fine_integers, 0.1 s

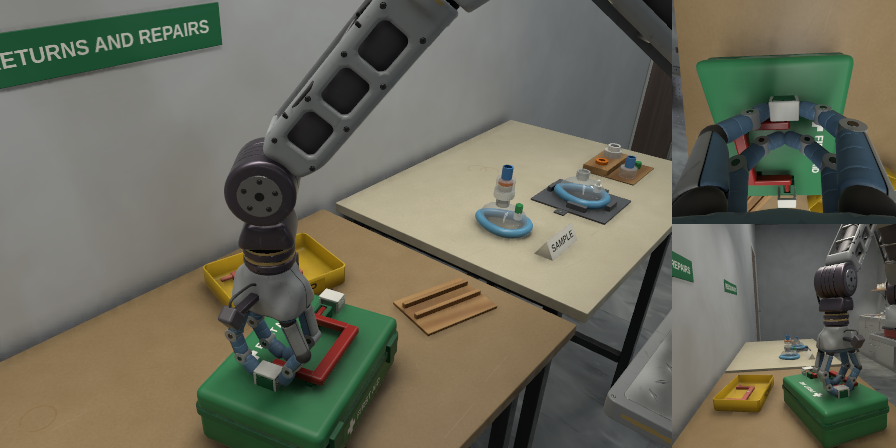R 685 403 109, -1 0 -100, 95 30 0, 28, tips 17 -21 146, 18 23 147, -18 6 141, -18 -6 141. Camera 234 759 627, 61 -63 -49, -72 -70 0
68463,40277,10901,-18554,-25279,22,2761,1747,-2108,14563,1842,2254,14653,-1842,607,14147,-1842,-576,14120

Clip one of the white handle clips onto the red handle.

68447,40367,10878,-18528,-25273,43,2850,1841,-2164,14470,1842,2325,14599,-1842,667,14086,-1842,-637,14060
